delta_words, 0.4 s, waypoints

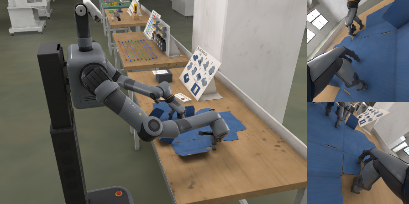R 313 904 1228, 3 99 11, 20 -11 97, 28, tips 17 16 107, 27 77 109, 6 44 75, -13 40 67. L 136 888 1425, 2 100 -2, -86 2 50, 50, tips 15 2 123, 27 -85 126, 6 -44 68, -13 -42 61. Base. Camera 907, 0 46 89, 100 1 0

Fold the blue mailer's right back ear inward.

R left 4 down 2 away 8 cw 1 tipleft 1 open 1t501500500i500500501m500500500r500500500 L down 12 away 2 tipaway 0 close 15t502493501i500498500m500500501r500501500 B500500500
